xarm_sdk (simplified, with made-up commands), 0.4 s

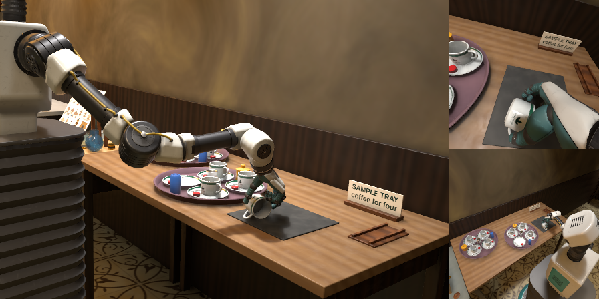R 507 -513 852, -6 39 -92, 93 -32 -20, 78, tips 15 1 125, 24 93 126, 7 94 125, -10 40 66, -22 39 60. Base. Camera -564 -1434 1320, 69 69 -22, 72 -69 5
arm.set_servo_cartesian([507.0, -513.1, 851.6, -167.9, -20.3, 66.8])
arm.set_gripper_position(691)
arm.move_thumb(15.4, 0.5, 124.6)
arm.move_index(23.9, 93.4, 125.5)
arm.move_middle(6.8, 93.8, 125.2)
arm.move_ring(-9.8, 39.8, 66.0)
arm.move_little(-21.6, 39.3, 59.7)
base.move(0.0, 0.0, 0.0)

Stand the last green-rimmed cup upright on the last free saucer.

arm.set_servo_cartesian([505.0, -517.4, 845.3, -165.6, -38.0, 61.9])
arm.set_gripper_position(694)
arm.move_thumb(15.4, 0.6, 124.6)
arm.move_index(23.8, 93.9, 125.4)
arm.move_middle(6.8, 94.5, 125.2)
arm.move_ring(-9.8, 39.9, 65.5)
arm.move_little(-21.4, 39.4, 59.7)
